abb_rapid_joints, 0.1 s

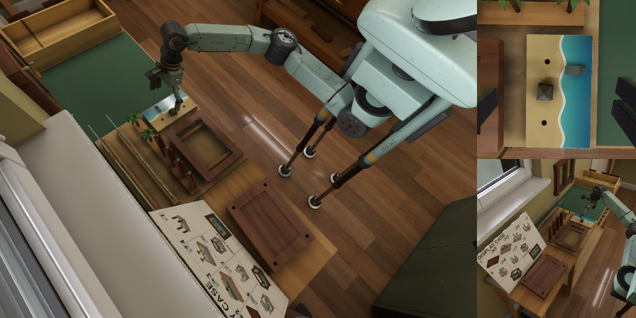R joints 88 98 -79 64 -80 85 -24, 670 -516 101, 34 1 -94, 4 -100 0, 120. Torso joints 595. Base. Camera 878 69 894, -30 -27 -91, -76 64 7
MoveAbsJ [87.6,97.6,-78.7,64.3,-79.6,85.2,-23.9], vmax, fine, tool0;
g_MoveTo 119.9;
Set_torso [594.7];
Set_base [0.0,0.0,0.0];

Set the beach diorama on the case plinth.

MoveAbsJ [86.7,97.3,-80.0,63.5,-80.2,85.7,-24.1], vmax, fine, tool0;
